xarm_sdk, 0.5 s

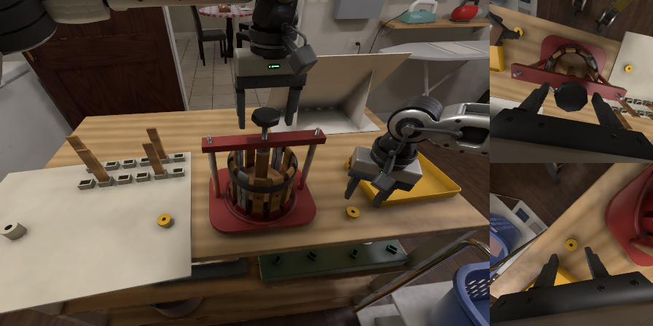R 432 -235 75, 0 0 -100, 28 96 0, 50. L 465 1 247, 0 0 -100, -22 97 0, 81. Base. Head 5 44. Camera 122 8 462, 71 7 -70, 10 -100 0
right.set_servo_cartesian([432.0, -235.0, 74.8, 180.0, 0.2, 163.5])
right.set_gripper_position(385)
left.set_servo_cartesian([465.4, 1.0, 246.7, 179.9, 0.1, -167.0])
left.set_gripper_position(625)
base.move(0.0, 0.0, 0.0)
head.move(5.5, 44.1)

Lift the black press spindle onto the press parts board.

right.set_servo_cartesian([431.9, -235.1, 74.9, 180.0, 0.1, 163.6])
left.set_servo_cartesian([465.9, 0.8, 243.4, 180.0, 0.1, -167.1])
left.set_gripper_position(316)
head.move(5.6, 44.1)
